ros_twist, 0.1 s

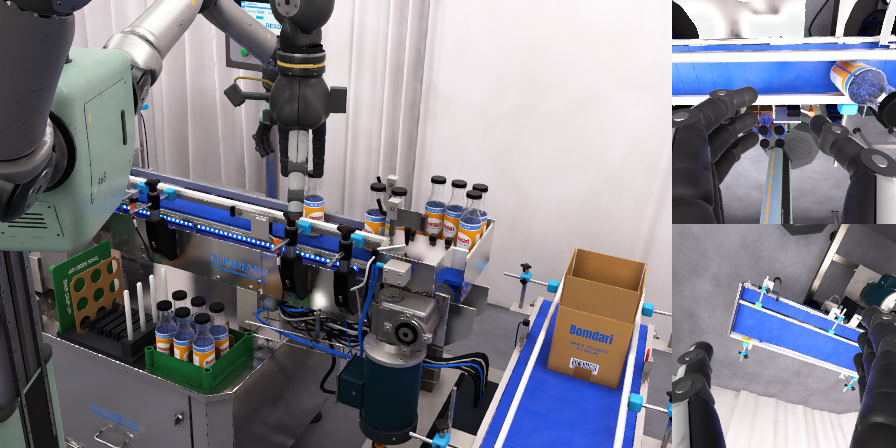R 447 -191 839, 0 1 -100, 0 100 1, 126, tips 0 -75 145, 23 74 147, 0 74 147, -23 74 147. L 331 777 572, 0 4 -100, 85 -52 -2, 46, tips 0 32 145, 23 -31 146, 0 -31 146, -23 -30 147. Base. Camera 489 -1010 1146, 1 91 -40, 100 1 4

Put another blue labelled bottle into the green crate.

right_twist: {linear: {x: 0.000, y: 0.000, z: 0.000}, angular: {x: 0.00, y: 0.00, z: 0.00}}
right_gripper: {position: 0.126}
right_thumb: {thumb_x: 0.000, thumb_y: 0.000, thumb_z: 0.000}
right_index: {index_x: 0.000, index_y: 0.000, index_z: 0.000}
right_middle: {middle_x: 0.000, middle_y: 0.000, middle_z: 0.000}
right_ring: {ring_x: 0.000, ring_y: 0.000, ring_z: 0.000}
left_twist: {linear: {x: 0.000, y: 0.000, z: 0.000}, angular: {x: 0.00, y: 0.00, z: 0.00}}
left_gripper: {position: 0.045}
left_thumb: {thumb_x: 0.000, thumb_y: 0.000, thumb_z: 0.000}
left_index: {index_x: 0.000, index_y: 0.000, index_z: 0.000}
left_middle: {middle_x: 0.000, middle_y: 0.000, middle_z: 0.000}
left_ring: {ring_x: 0.000, ring_y: 0.000, ring_z: 0.000}
cmd_vel: {linear: {x: 0.243, y: -0.120}, angular: {z: 0.13}}
